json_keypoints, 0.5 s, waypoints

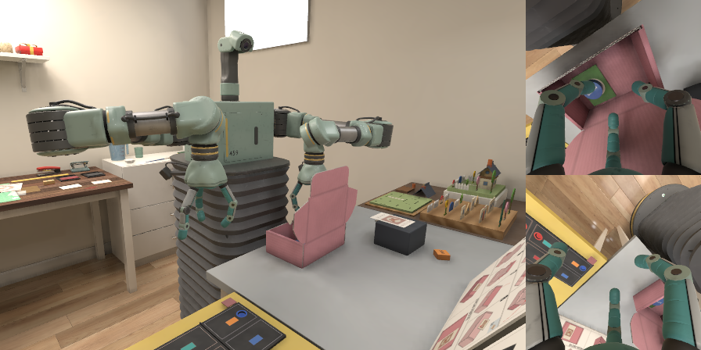R 342 -288 967, 0 0 -100, -32 95 0, 91, tips 0 -78 146, 37 22 147, -32 21 146. L 349 74 915, 1 0 -100, -9 100 0, 62, tips 0 39 147, 34 -19 147, -34 -19 147. Base. Camera 945 -629 1236, -74 63 -22, 64 76 1
{"right": {"points": [342.5, -287.5, 1087.0, 359.9, -340.0, 966.9, 324.2, -235.2, 967.0], "thumb": [0.0, -78.3, 146.3], "index": [36.8, 21.8, 146.6], "middle": [-32.4, 21.5, 145.9]}, "left": {"points": [348.6, 74.1, 1034.5, 345.5, 114.8, 914.5, 353.0, 33.5, 914.6], "thumb": [0.0, 38.8, 146.6], "index": [33.5, -19.3, 146.7], "middle": [-33.8, -19.4, 146.5]}, "base": [0.0, 0.0, 0.000]}

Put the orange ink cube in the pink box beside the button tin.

{"right": {"points": [342.4, -286.5, 1087.3, 359.8, -339.0, 967.3, 324.1, -234.3, 967.4], "thumb": [0.0, -78.8, 145.8], "middle": [-31.9, 21.0, 145.7]}, "left": {"points": [348.8, 264.7, 1043.7, 343.5, 305.4, 923.8, 353.4, 224.2, 923.6], "index": [33.6, -19.4, 146.6], "middle": [-34.0, -19.9, 146.5]}}
